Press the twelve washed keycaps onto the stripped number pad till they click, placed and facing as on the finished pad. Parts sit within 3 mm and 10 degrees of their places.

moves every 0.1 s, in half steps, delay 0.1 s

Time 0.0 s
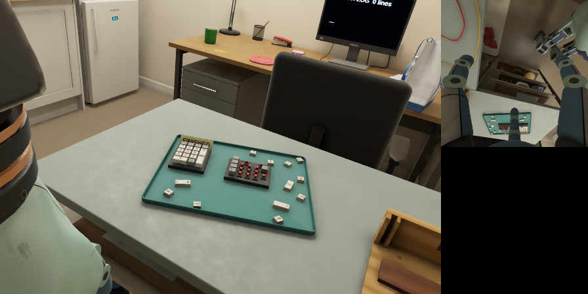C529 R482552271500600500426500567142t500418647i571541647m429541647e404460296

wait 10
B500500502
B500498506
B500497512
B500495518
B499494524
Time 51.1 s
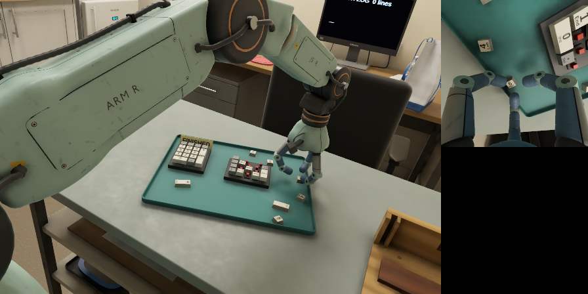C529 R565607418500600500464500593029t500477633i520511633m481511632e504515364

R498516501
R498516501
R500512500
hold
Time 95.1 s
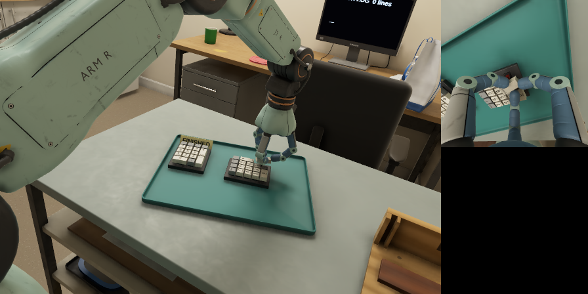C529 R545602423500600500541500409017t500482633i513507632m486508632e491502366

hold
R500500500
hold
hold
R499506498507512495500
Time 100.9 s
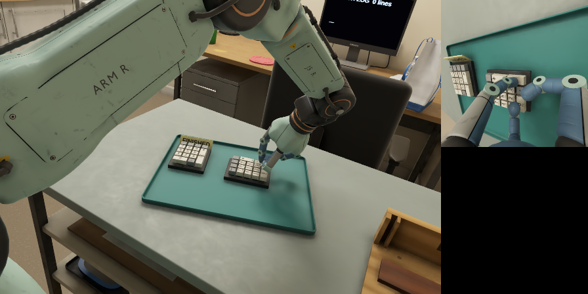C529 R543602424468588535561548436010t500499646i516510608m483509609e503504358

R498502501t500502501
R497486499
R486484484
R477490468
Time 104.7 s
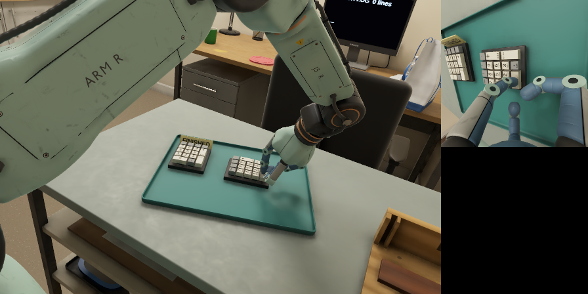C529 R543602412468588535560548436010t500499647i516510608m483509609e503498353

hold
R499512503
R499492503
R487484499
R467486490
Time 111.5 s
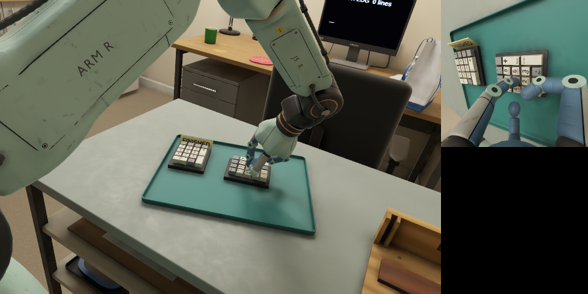C529 R534600417467588534560547436010t500501647i516510608m483509609e497494355

R504502524
R503508507t500499500
R502520499
R499530498
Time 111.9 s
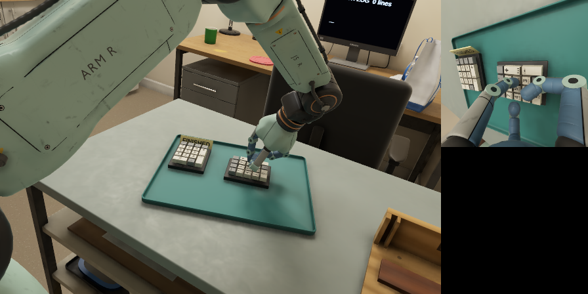C529 R535601421468588534560547436010t500500647i516510608m483509609e497497357

R500524500
hold
hold
R498502501t500502500
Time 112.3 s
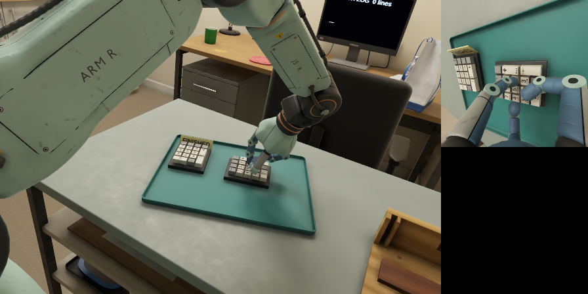C529 R535602421468588535560548436010t500499647i516510608m483509609e498498357

R495486502
R480484504t500502499
R467490504
R476500504t500499500
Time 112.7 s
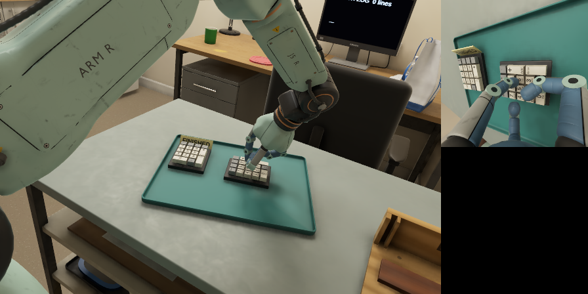C529 R532600421468588534560547436010t500501647i516510608m483509609e496496357

R493506503t500499500
R500520500
R502530499
R502524499
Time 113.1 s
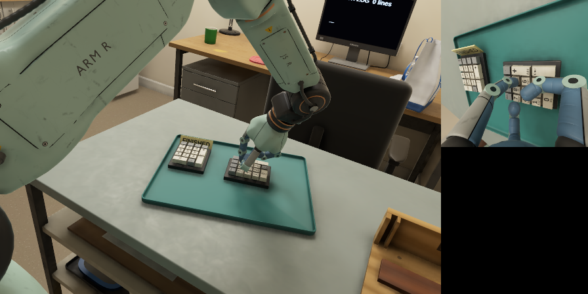C529 R530602422468588534560547436010t500500646i516510608m483509609e495495358

hold
Rt500502500
R498520501
R498518501
R498502501t500503500
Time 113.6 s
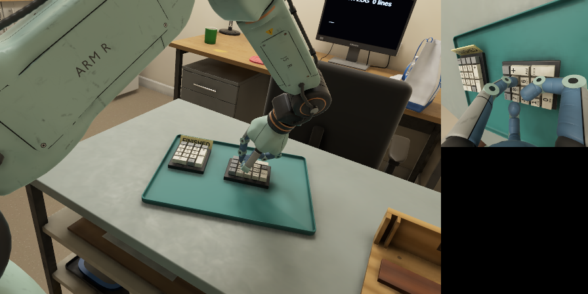C529 R531602422467588535560548436011t500498647i516510608m483509609e495496358

R502484504t500503500
R513484519t500503500
R522490530t500501500
R516502521t500499500
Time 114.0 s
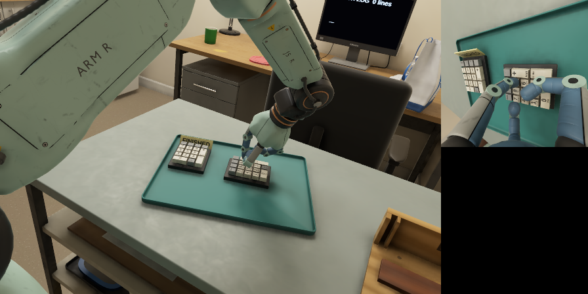C529 R532600424467588534560547436010t500501647i516510608m483509609e495496358

R505508507
R500518500
R500528500
R500524500
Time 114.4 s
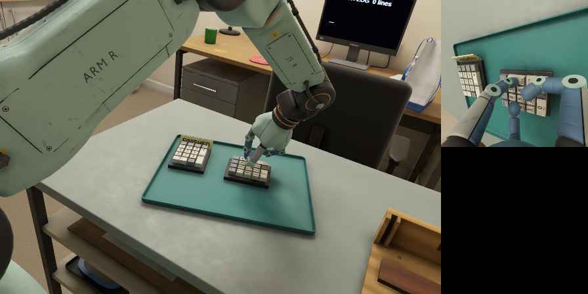C529 R534602426468588534560547436010t500500647i516510608m483509609e497499360

hold
hold
R498498501
R496474502497500499500
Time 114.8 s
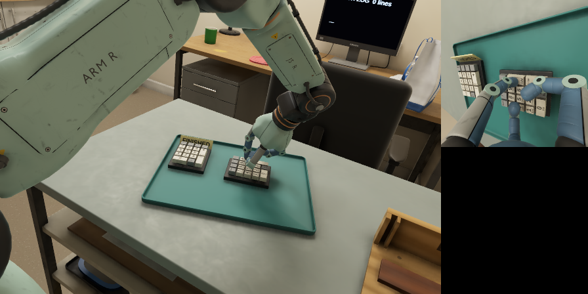C529 R534602426468588535560547436010t500499647i516510608m483509609e497499360

R490446502497500497500
R478432501495500493500
R460432504488500488500
R442434506481498482500
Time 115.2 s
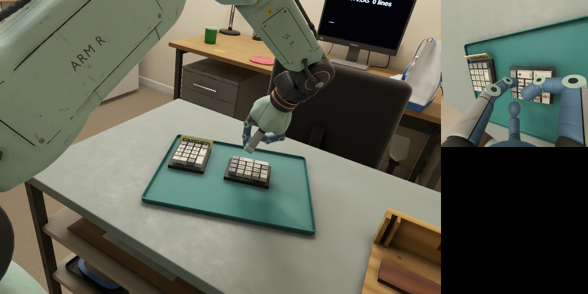C529 R531591426471590531562543434010t500500647i516510608m483509609e493493358

R424440507477498477500
R414446508473500475500
R411456507473500475500
R417466506474500476500
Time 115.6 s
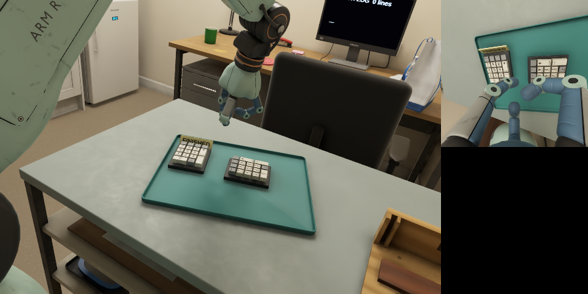C529 R514578427487598514567520429010t500500647i516510608m483509609e475482357

R433478506479500481500
R451488504485500485500
R475496502
R491498500497500497500
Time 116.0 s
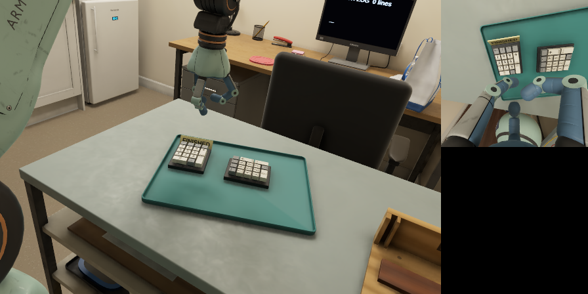C529 R502574428500600501569500427010t500500647i516510608m483509609e462479358

R500500500498500501500
hold
hold
Rt500499500i500500501
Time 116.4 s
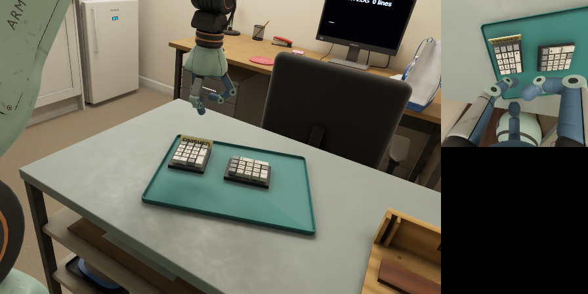C529 R501574428500600500569500427010t500500647i516510608m483509609e461479358

Rt500488504i503502511m497502511
Rt500461509i517510531m483510531
Rt500437505i540523538m460523538
Rt500439498i549528526m452528526
Rt500454492i536520510m464521510
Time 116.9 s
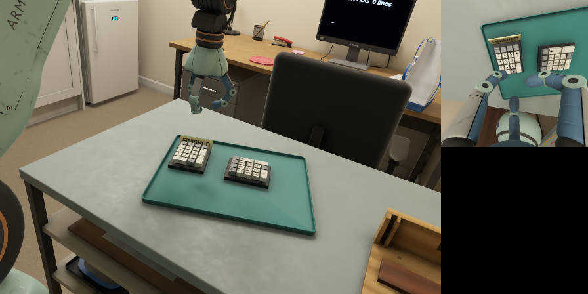C529 R501574428500600500569500427056t500465655i531519638m468518638e462479358

Rt500475492i521512499m479512499
hold
Rt500496498
hold
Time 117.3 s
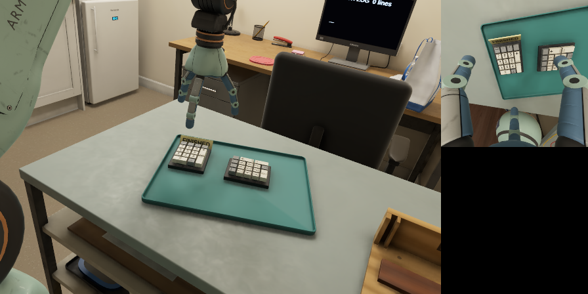C529 R501574428500600500569500427142t500419647i570541647m430540647e462479358

hold
hold
hold
hold
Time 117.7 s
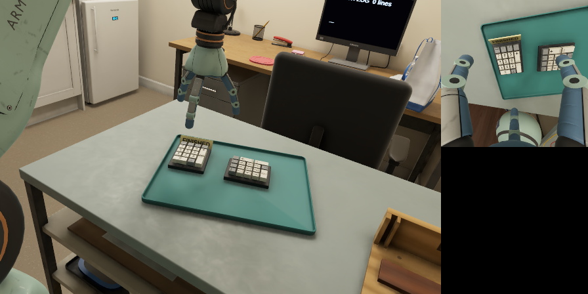C529 R501574428500600500569500427142t500418646i571541646m429541647e462479358

hold
hold
hold
hold
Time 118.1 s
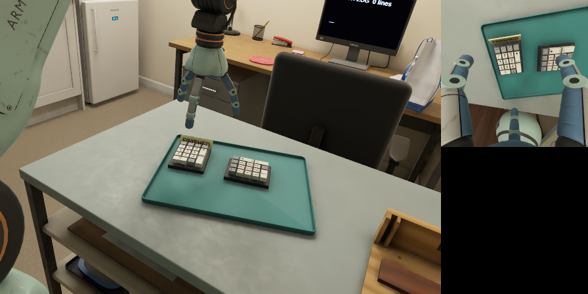C529 R501574428500600500569500427142t500418646i571541646m429541647e462479358

hold
hold
hold
hold
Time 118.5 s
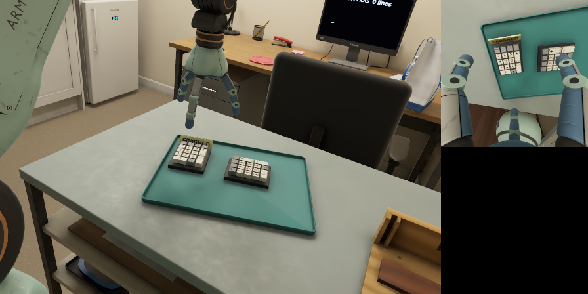C529 R501574428500600500569500427142t500418646i571541646m429541647e462479358

done
